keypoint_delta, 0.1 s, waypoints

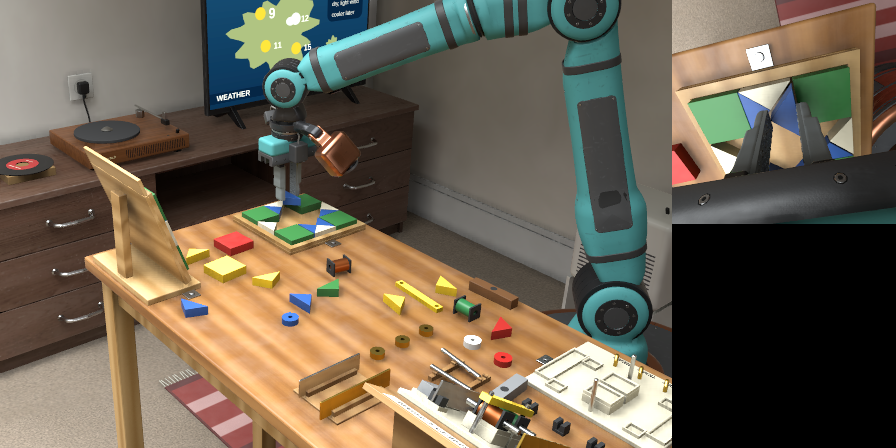R -78 651 1558, 0 100 1, 76 -1 65, 25. Base. Camera 702, 1 42 91, 100 -3 0

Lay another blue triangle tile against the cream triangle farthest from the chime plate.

R500512500507501506494501493 B500499500
